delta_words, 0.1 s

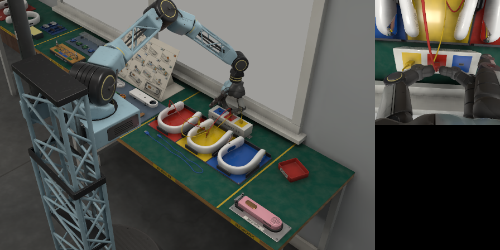R 225 1405 1880, -8 99 -11, -72 2 70, 8, tips 0 -18 158, 30 106 172, 0 13 161, -30 95 176. Base. Camera 1489, 0 62 78, 100 0 0

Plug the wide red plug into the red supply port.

R down 5 near 1 tipaway 0 close 8t500512493i500503498m500481489r500500500 B500500500
